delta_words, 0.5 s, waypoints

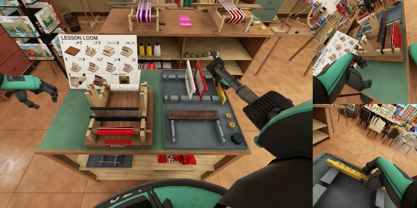R 376 576 594, 0 97 26, 100 0 0, 9, tips 15 34 124, 24 58 125, 6 58 125, -10 40 63, -21 39 57. L -425 420 336, 0 100 0, -78 0 -63, 44, tips 15 -17 124, 24 -76 125, 6 -77 125, -10 -40 66, -21 -39 60. Base. Head -20 51. Camera 1426, 1 79 62, 100 -1 0

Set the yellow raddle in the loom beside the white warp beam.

R up 90 ccw 1 tipright 1 close 9t501512496i499494498m499494497r500501495l500501496 L right 0 tipaway 0 open 1t500500500i500500500m500500500l501500500 B500500500 E500500
